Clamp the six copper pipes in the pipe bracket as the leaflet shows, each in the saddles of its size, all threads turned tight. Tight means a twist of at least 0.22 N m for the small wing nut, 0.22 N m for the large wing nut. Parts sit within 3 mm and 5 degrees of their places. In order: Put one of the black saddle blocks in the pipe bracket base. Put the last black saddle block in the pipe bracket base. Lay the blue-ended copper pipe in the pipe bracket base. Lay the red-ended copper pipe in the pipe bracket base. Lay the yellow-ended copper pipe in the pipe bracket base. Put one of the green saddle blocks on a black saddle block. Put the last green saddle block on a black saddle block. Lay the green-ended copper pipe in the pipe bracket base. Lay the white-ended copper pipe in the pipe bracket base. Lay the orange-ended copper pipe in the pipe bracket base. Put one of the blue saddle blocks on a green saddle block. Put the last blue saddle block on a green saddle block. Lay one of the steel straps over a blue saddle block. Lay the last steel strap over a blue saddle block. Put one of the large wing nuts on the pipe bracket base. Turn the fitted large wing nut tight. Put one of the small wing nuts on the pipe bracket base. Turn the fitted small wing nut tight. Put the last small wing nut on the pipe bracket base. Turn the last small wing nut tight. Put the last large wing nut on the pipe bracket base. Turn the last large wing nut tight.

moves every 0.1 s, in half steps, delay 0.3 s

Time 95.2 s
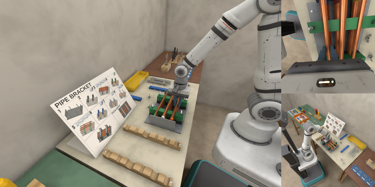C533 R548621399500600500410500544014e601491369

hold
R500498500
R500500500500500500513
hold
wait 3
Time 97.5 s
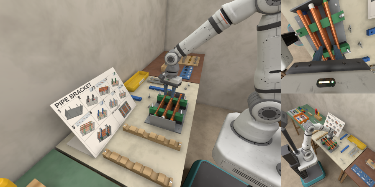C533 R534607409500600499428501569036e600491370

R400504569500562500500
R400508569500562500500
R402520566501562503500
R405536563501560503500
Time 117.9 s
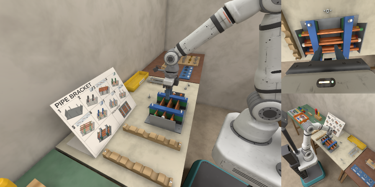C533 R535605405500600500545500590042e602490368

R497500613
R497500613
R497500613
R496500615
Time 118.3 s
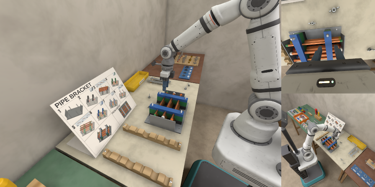C533 R535605428500600499545500590042e596494378

R497500613
R497500613
R497500613
R497502613
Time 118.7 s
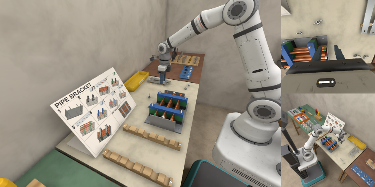C533 R534605451500600500545500590042e591500391

R497506613
R498522610
R497540602
R498564590
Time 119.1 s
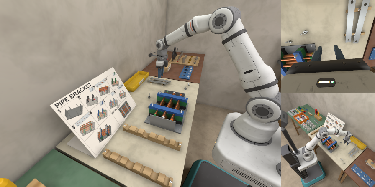C533 R533605473500600499545500590042e587509404

R496578578
R498584564
R498580551
R498562536
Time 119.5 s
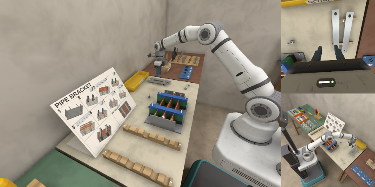C533 R533615493500600499544500590042e583524419

R499540523
R500518511
hold
hold
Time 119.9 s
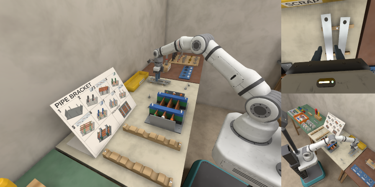C533 R532629503500600500544500590042e580538428

hold
hold
R496508498500498500500
R494518498
R494522498
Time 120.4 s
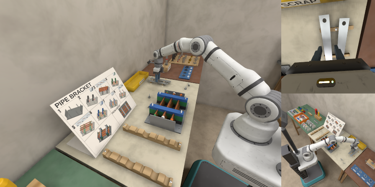C533 R532631503500600500545500590042e580540430

R498516499
R500508500
hold
hold
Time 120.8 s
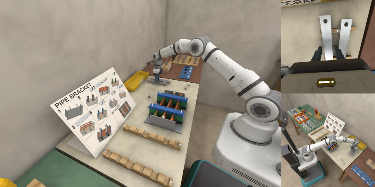C533 R531634503500600500544500590042e579542430

R500500500500500500460
R500500500500500500460
R500500500500500500460
R500500500500500500464
hold
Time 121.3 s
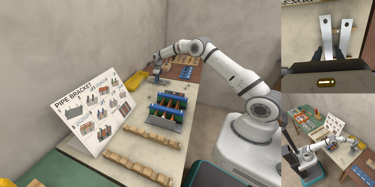C533 R531635503500600500544500590042e579542430

hold
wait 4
R500480500
R501456498
R502422501
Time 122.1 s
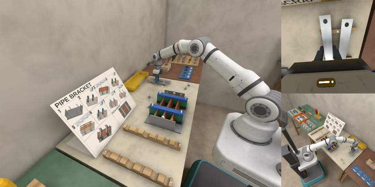C533 R531635503500600500544500590029e579542430

R502402496
R501390492
R504396476
R511428442
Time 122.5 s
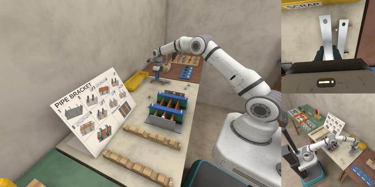C533 R531625503500600500544500590029e580539429

R516468407
R520492387
R519498385
R521498385
